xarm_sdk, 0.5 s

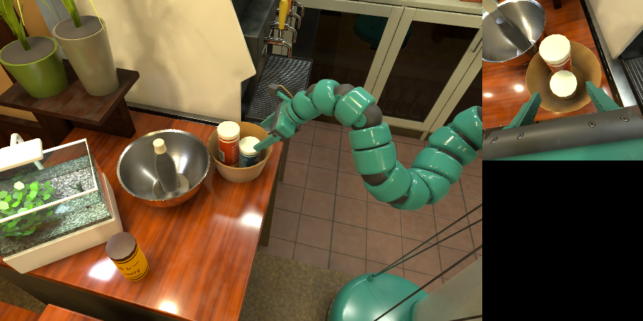R 684 -151 154, 62 1 -78, 2 -100 0, 87. Camera 575 499 824, 16 -62 -77, -97 -26 0
arm.set_servo_cartesian([684.4, -151.0, 153.6, 179.9, -38.4, 1.3])
arm.set_gripper_position(669)

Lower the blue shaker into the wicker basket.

arm.set_servo_cartesian([653.1, -151.8, 203.5, 179.8, -37.9, 0.9])
arm.set_gripper_position(769)
